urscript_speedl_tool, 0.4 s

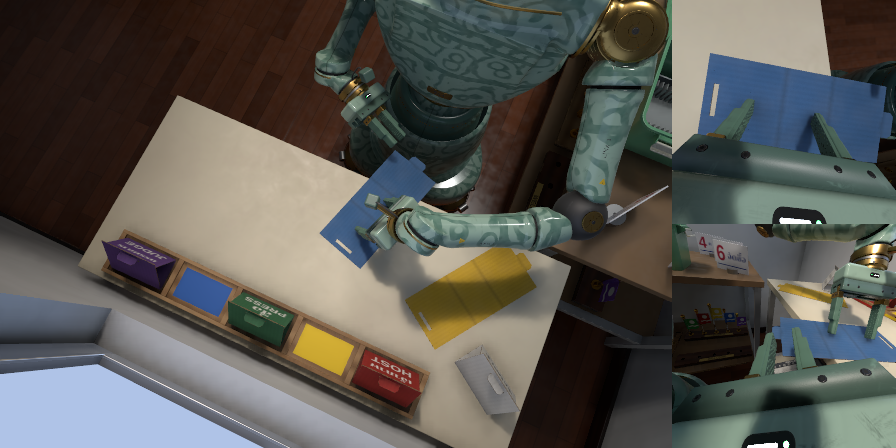R 135 1018 439, 67 18 -72, -63 -38 -68, 24. L 89 1045 265, -35 87 35, 70 0 71, 80. Base. Camera 1062, 0 97 23, 100 0 0

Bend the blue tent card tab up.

speedl(in_tool([-0.013, -0.015, -0.001, -0.03, 0.13, -0.56]), a=5) # right
rq_move(200) # right
speedl(in_tool([0.000, 0.001, 0.000, 0.00, 0.00, 0.00]), a=5) # left
rq_move(70) # left
set_base([0.000, 0.000, 0.000])
